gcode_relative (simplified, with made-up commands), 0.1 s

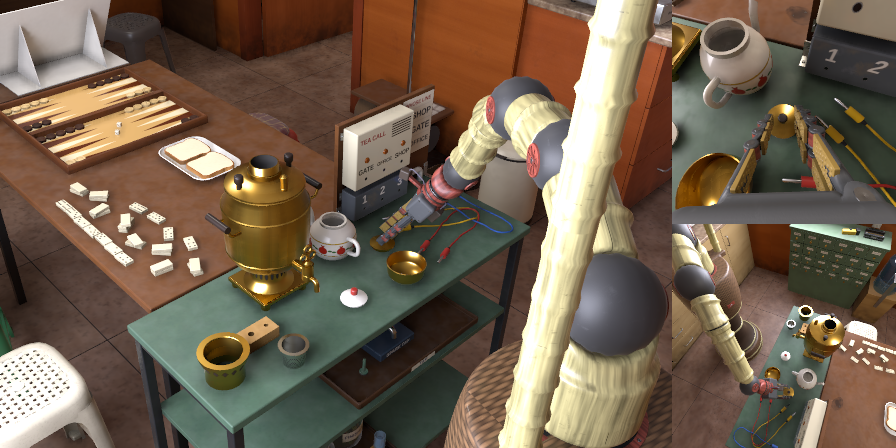R 818 -231 41, 49 33 -81, 56 -83 0, 34. Camera -384 671 1125, 69 -43 -58, -52 -85 2

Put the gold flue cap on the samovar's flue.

G91 G1 X0.0 Y0.0 Z0.0 A0.0 B0.0 C0.0 S6.4
